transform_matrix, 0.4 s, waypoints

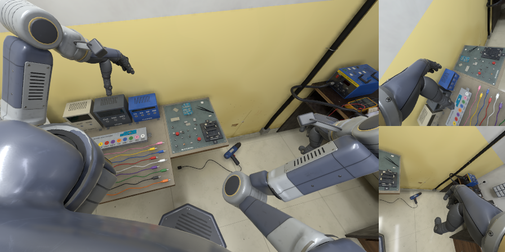R 439 -206 341, 0 0 -100, 100 -1 0, 35, tips 16 12 112, 15 82 113, 6 44 74, -10 40 66, -21 39 60. L 390 393 422, 0 0 -100, -100 0 0, 96, tips 15 12 123, 21 -106 124, 4 -106 125, -13 -107 122, -28 -104 102. Base. Camera 99 29 752, 52 21 -83, 37 -93 0
right matrix: 0.006 1.000 0.001 0.439 1.000 -0.006 0.001 -0.206 0.001 0.001 -1.000 0.341; gripper: 0.035; thumb: 0.016 0.012 0.112; index: 0.015 0.082 0.113; middle: 0.006 0.044 0.074; ring: -0.010 0.040 0.066; little: -0.021 0.039 0.060
left matrix: 0.001 -1.000 -0.002 0.390 -1.000 -0.001 -0.002 0.393 0.002 0.002 -1.000 0.422; gripper: 0.096; thumb: 0.015 0.012 0.123; index: 0.021 -0.106 0.124; middle: 0.004 -0.106 0.125; ring: -0.013 -0.107 0.122; little: -0.028 -0.104 0.102
base: 0.000 0.000 0.000

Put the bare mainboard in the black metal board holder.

right matrix: 0.001 1.000 -0.001 0.439 1.000 -0.001 -0.002 -0.205 -0.002 -0.001 -1.000 0.342; thumb: 0.015 0.012 0.112; middle: 0.007 0.044 0.074; ring: -0.010 0.041 0.066
left matrix: 0.001 -1.000 -0.001 0.390 -1.000 -0.001 -0.001 0.393 0.001 0.001 -1.000 0.421
base: 0.009 -0.002 0.041
